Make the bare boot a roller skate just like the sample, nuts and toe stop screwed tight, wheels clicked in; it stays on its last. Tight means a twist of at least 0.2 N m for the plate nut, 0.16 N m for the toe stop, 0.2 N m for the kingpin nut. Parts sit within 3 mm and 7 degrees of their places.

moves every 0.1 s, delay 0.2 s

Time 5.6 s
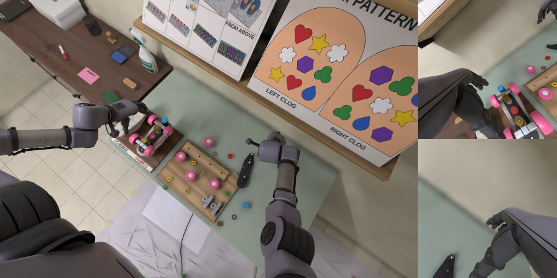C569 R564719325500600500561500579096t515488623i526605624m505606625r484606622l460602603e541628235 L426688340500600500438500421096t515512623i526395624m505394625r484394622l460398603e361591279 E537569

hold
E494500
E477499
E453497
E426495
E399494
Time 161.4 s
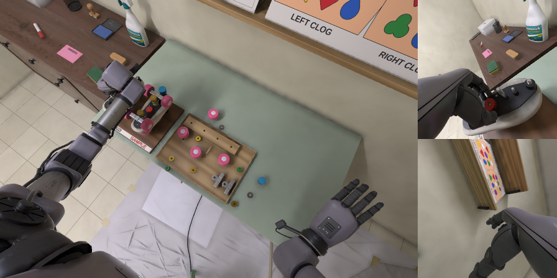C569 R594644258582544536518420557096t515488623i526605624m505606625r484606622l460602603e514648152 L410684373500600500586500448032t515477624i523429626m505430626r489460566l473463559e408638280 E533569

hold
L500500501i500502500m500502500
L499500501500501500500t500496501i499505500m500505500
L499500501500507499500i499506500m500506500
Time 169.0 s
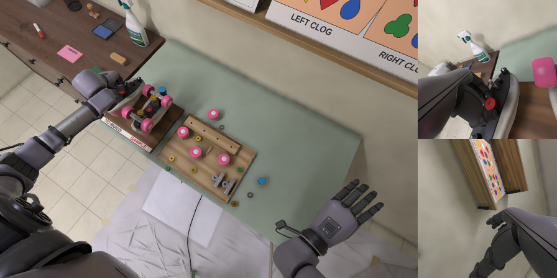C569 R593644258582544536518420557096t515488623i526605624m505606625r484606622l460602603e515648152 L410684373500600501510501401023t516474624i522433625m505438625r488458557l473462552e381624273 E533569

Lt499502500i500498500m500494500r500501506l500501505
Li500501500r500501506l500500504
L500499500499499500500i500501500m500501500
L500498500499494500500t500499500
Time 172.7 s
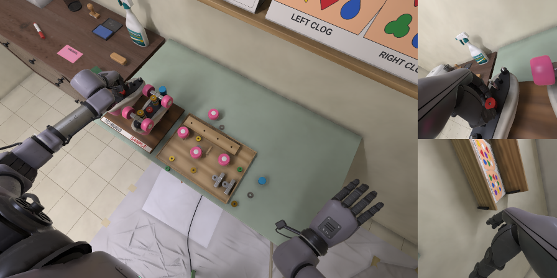C569 R593644258582544536518420557096t515488623i526605624m505606625r484606622l460602603e515648152 L410684373500600501506501400018t515471624i522436624m505441625r488459558l473461553e381623273 E533569

L500500500500498500500t500493498i500503499m500504498r500500501l500500501
L500499500499497500500t500501500i500499500m500499500
Lr500501501
L500500501500499500500t500501500i500499500m500499500
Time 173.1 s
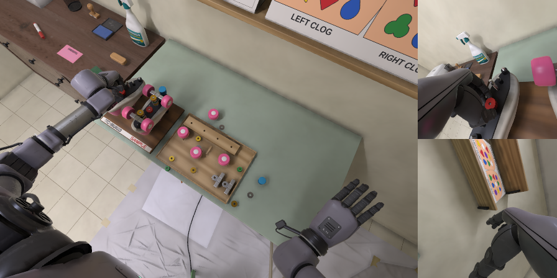C569 R594644258582544536518420557096t515488623i526605624m505606625r484606622l460602603e515648152 L410684373500600500508500400020t515472624i522435625m505440625r488459558l473461553e381623273 E533569

L500500500
Lt500502500i500497500m500497500
Lt500504500i501494500m500493500r500500502l500501502
Lm500489499r500500505l500501504
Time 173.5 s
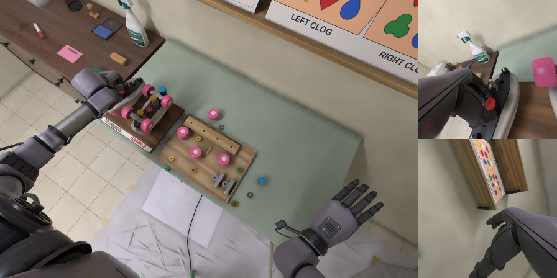C569 R593644258582544536518420557096t515488623i526605624m505606625r484606622l460602603e514648152 L410684373500600500509500400023t515474624i522434625m505439625r488460558l473461553e381624273 E533569

Lt500501500i501494500m500489499r500501506l500501504
Li500498500m500495500r500500505l500501504
Li500500501m500500501r500500503
L501499500500499500500i500502501m500503501r500500502
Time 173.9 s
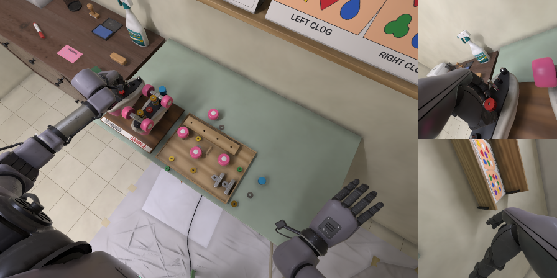C569 R593644258582544536518420557096t515488623i526605624m505606625r484606622l460602603e514648152 L410684373500600500509500400035t515477624i523427625m505427624r489460564l473462558e381624273 E533569

L501498501500496501500
L500498501500491501500i500502500m500501500
L500498500500484500500
L500500499499477500500
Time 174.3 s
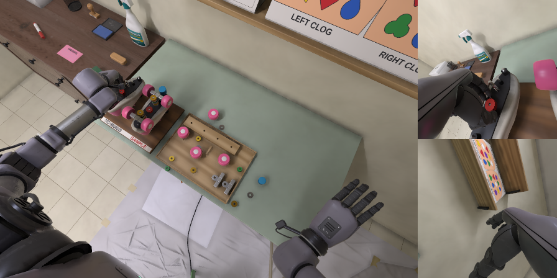C569 R594644258582544536518420557096t515488623i526605624m505606625r484606622l460602603e514648152 L410683374499600500516501401032t515476624i523429626m505430625r489460566l473463559e383625273 E533569

L500501500500471500500
L501502501500469500500
L500503500500469500500
L500503500500469501500
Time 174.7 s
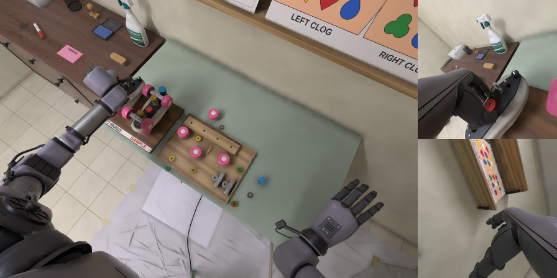C569 R594644258582544536518420557096t515488623i526605624m505606625r484606622l460602603e514648152 L410683374500600500554500416032t515476624i523430626m505430625r489460566l473463559e394633275 E533569

L500502500500473501500
L501501500499484501500
hold
hold
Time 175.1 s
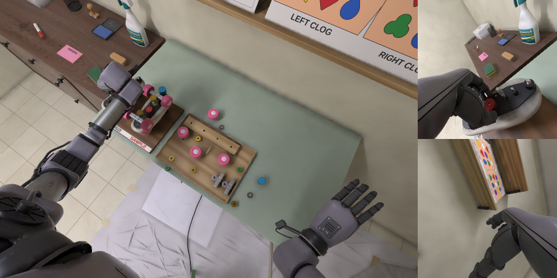C569 R594644258582544536518420557096t515488623i526605624m505606625r484606622l460602603e514648152 L410684374500600500581500441032t515476624i523430626m505430625r489460566l473463559e406637279 E533569

hold
L499500501
L498500501
hold
hold
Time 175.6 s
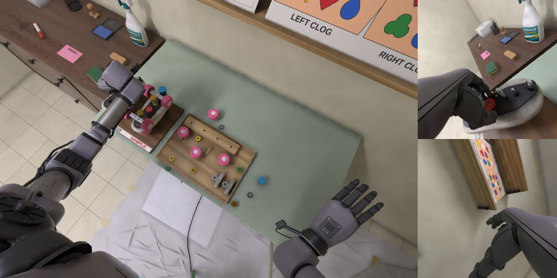C569 R594644258582544536518420557096t515488623i526605624m505606625r484606622l460602603e514648152 L410684374499600500581500441032t515476624i523430626m505430625r489460566l473463559e407637280 E533569

hold
Lt500498501i500505500m500504500
Lt500497501i499506500m500505500
Lt500496500i499507499m500505500
Lt500494500i500502500m500505500
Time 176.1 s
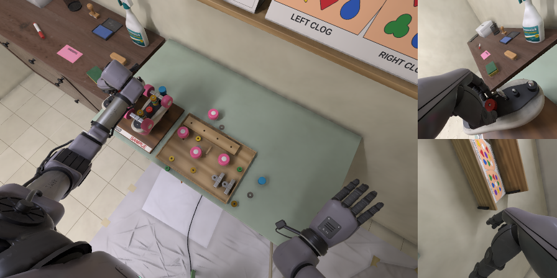C569 R594644258582544536518420557096t515488623i526605624m505606625r484606622l460602603e515648152 L409684374499600500581500441028t515476625i522433626m505433625r489460566l473463559e407637280 E533569

Lt500499499m500505500
Lm500505500
Lm500505500
Lt501491499i500504499m500502499
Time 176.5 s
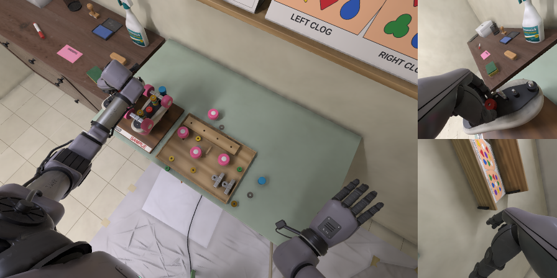C569 R593644258582544536518420557096t515488623i526605624m505606625r484606622l460602603e514648152 L409684374499600500581500441023t515475624i522435626m505439626r489460566l473463559e407637280 E533569

Lt502477494i499511497m500507496r500499498l500499498
Lt503466487i499517494m500513493r500500497l500500497
L500500501501504499500t504465485i499517493m500515492
L500500501501511499500t504469488i499517494m500514493r500500497l500500498
L500500500500515500500t503476492i499513496m500511495r500500497l500500498
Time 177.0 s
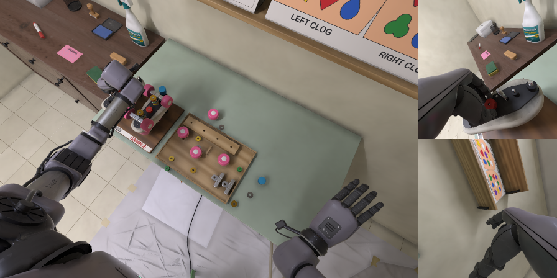C569 R594644258582544536518420557096t515488623i526605624m505606625r484606622l460602603e514648152 L410684374500600500581500441018t514471624i522437625m505440625r489460564l473462557e406637279 E533569

L500500500500516500500l500500498
L500500500500517500500r500500497l500499498
L500500500500517500500l500499498
L501500500500517499500
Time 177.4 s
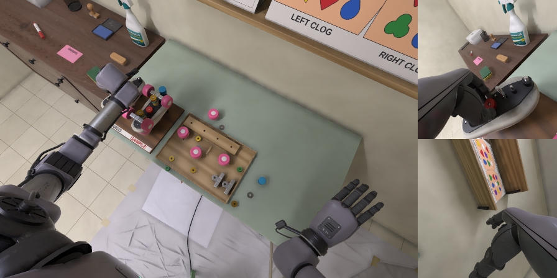C569 R593644258582544536518420557096t515488623i526605624m505606625r484606622l460602603e515648152 L409684374500600500565500424018t515471624i522437625m505440625r489460560l473463554e398635276 E533569

L501500500500517499500r500499498l500499498
L501500500500516500500
L501500500500516500500
L501500500500517499500r500499499l500499499
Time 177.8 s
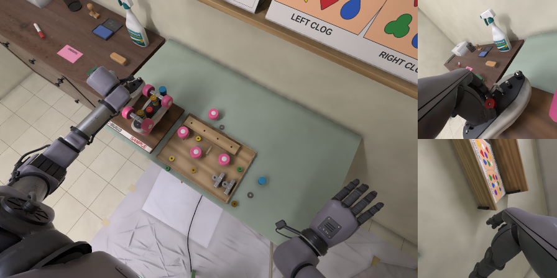C569 R593644258582544536518420557096t515488623i526605624m505606625r484606622l460602603e515648152 L410684374500600500544500410018t515471624i522437625m505440625r488459558l473461552e391631274 E533569

L500500499500517499500
L500500499500517500500
L501500500500517500500i499514495r500499499
L501500500500513500500
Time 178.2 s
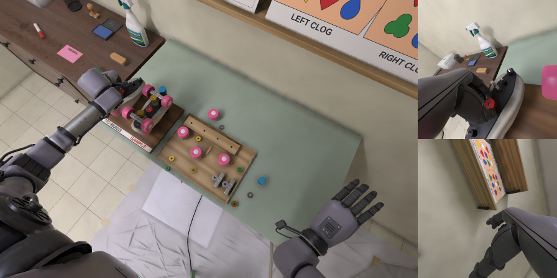C569 R593644258582544536518420557096t515488623i526605624m505606625r484606622l460602603e515648152 L410684374500600500520500402018t515471624i522437626m505439625r488458556l472460551e383626273 E533569

hold
hold
L500499500500498499500t502482494i499510496m500509496
L500499500500497500500t501494499i500504499m500503499
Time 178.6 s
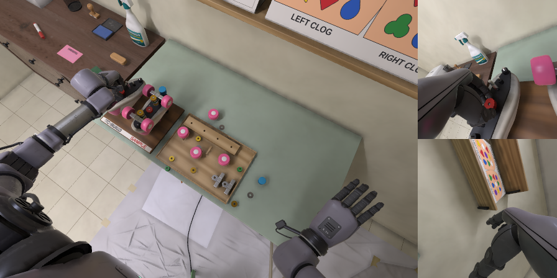C569 R594644258582544536518420557096t515488623i526605624m505606625r484606622l460602603e515648152 L410684374500600500505500400018t515471624i522437625m505439625r488457556l472460551e381623273 E533569

L500499500500498500500t500501500i500499500m500499500
hold
Li500499500m500499500
Lt500500499
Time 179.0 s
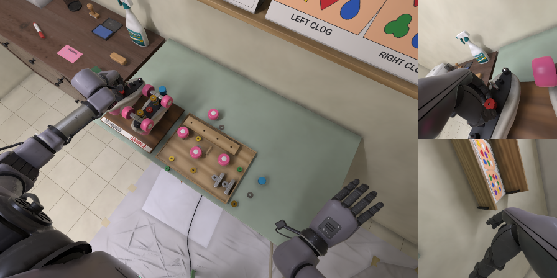C569 R594644258582544536518420557096t515488623i526605624m505606625r484606622l460602603e515648152 L410684374500600500508500400021t515473624i522436626m505438625r488457556l472460551e381623273 E533569

Lt500503500i500497500m500497500
Lt500506500i501493500m500491500r500501503l500501502
Lm500490499r500501505l501502505
Lt500502500i501493500m500495500r500501506l501502506
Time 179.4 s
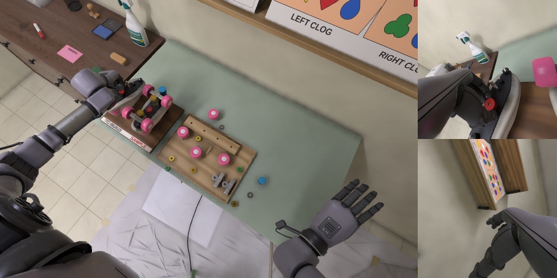C569 R594644258582544536518420557096t515488623i526605624m505606625r484606622l460602603e514648152 L410684374501600500508500400027t515476624i522433625m505434625r488458556l472460551e381623273 E533569

Lt500499500r500501506l500501505
L500499500500498501500i500495500r500501505l500500504
L501498499499495501500i500501500m500501500r500501504
L501497499500490500500
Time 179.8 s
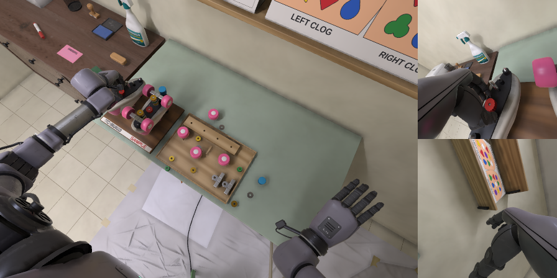C569 R593644258582544536518420557096t515488623i526605624m505606625r484606622l460602603e514648152 L410684374500600500509500400035t515477624i523427625m505429625r489459564l473462558e381624273 E533569

L500498500500484500500i500503500
L499500500500478500500
L500501501500474500500
L500502500500471500500
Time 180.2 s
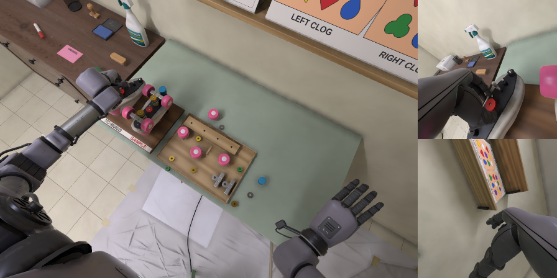C569 R594644258582544536518420557096t515488623i526605624m505606625r484606622l460602603e514648152 L410683373500600500532500405033t515477624i523429625m505429625r489460566l473462559e387628273 E533569

L500503500500471501500
L500503500499471501500
L500502500499476500500
L500501501500487501500
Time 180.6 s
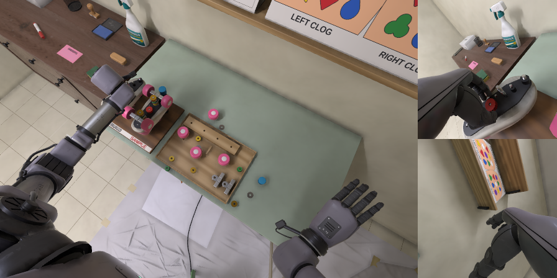C569 R594644258582544536518420557096t515488623i526605624m505606625r484606622l460602603e514648152 L410684373500600500569500428033t515477624i523429625m505429625r489460566l473462559e400636277 E533569

L500501500500496501500
hold
hold
L499500501t500498500i500502500m500503500
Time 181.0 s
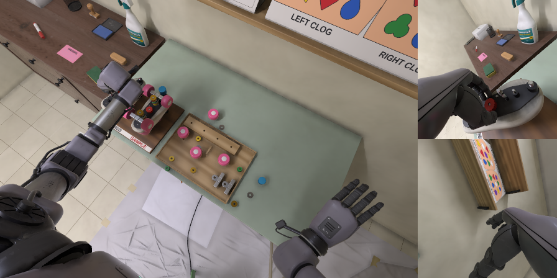C569 R593644258582544536518420557096t515488623i526605624m505606625r484606622l460602603e514648152 L410684373500600500577500437033t515477624i523429625m505429625r489460566l473462559e405637278 E533569

L499500501500501500500t500496500i500504500m500505500
L500500501500508500500t500496500i500504500m500505500
L500500500500514500500t500496500i500504500m500505500
L499500499500516500500t500501500i500504500m500505500
L500500500500517500500t500501500i500504500m500505500
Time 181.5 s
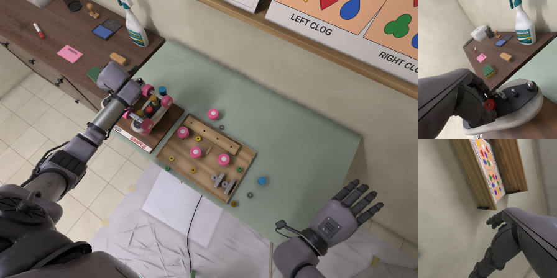C569 R594644258582544536518420557096t515488623i526605624m505606625r484606622l460602603e515648152 L410684374500600500572500430025t515474624i522433625m505434625r489460566l473462559e401636277 E533569

L500500500500518500500i500504500m500505500
L500500500500517499500i500505500m500500499
L500500499500517499500i500503500
L500500499500518500500t501486497i500505498m500506497r500500499l500500499
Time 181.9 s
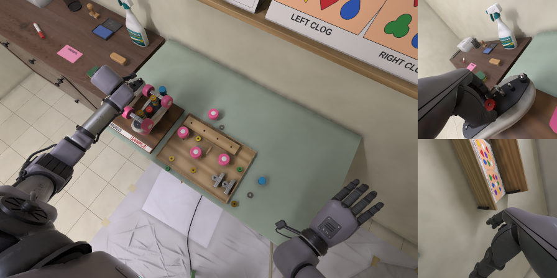C569 R593644258582544536518420557096t515488623i526605624m505606625r484606622l460602603e515648152 L410684374499600500552500414023t515476624i522437625m505439626r489460566l473462559e393633275 E533569

L501500499500518500500t502473491i499512495m500513495r500500497l500500497
L501500500500517499500t504465486i499517493m500517493
L500500500500517499500t502475491i499515495m500512495r500500497
L501499500500517499500t502478493i499513496m500511496r500500497l500500498
